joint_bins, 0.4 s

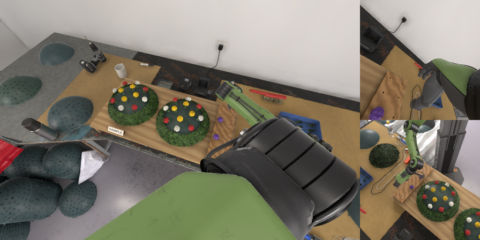R joints -6 46 90 -83 67, 365 -563 276, -23 -20 -95, 40 -91 10, 68, tips 15 5 124, 24 88 125, 7 88 125, -10 40 66. Torso joints 925. Head -33 60. Camera 106 -37 939, 42 -27 -87, -54 -84 0

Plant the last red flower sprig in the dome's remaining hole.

done
